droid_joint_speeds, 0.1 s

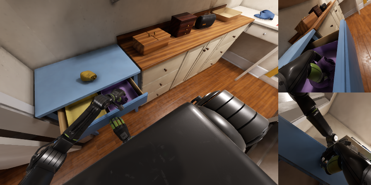R joints -1 10 -75 72 -121 -85 124, 317 19 35, 98 9 -19, 19 4 98, 3, tips 16 36 123, 23 57 125, 5 50 123, -12 52 122, -28 54 109. L joints 38 13 -68 90 31 -47 10, 436 -112 30, 10 -14 -98, -53 83 -17, 16, tips 15 -28 124, 21 -59 126, 4 -60 125, -13 -54 122, -28 -55 110. Torso joints 412. Base. Camera 81 -37 640, 46 -29 -84, -53 -85 0

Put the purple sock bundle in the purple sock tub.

[0.00, 0.00, 0.00, 0.00, 0.00, 0.00, 0.00, 1.00, 0.000, 0.000, 0.000, 0.000, 0.000, 0.000, 0.000, 0.000, 0.000, 0.000, 0.000, 0.000, 0.000, 0.000, 0.000, -0.07, 0.13, 0.03, 0.21, -0.08, 0.00, 0.04, 0.43, 0.003, 0.065, -0.003, 0.000, -0.062, -0.005, 0.004, -0.074, -0.003, 0.000, -0.114, -0.004, 0.017, -0.070, -0.007, 0.000, 0.000, 0.000, 0.00]
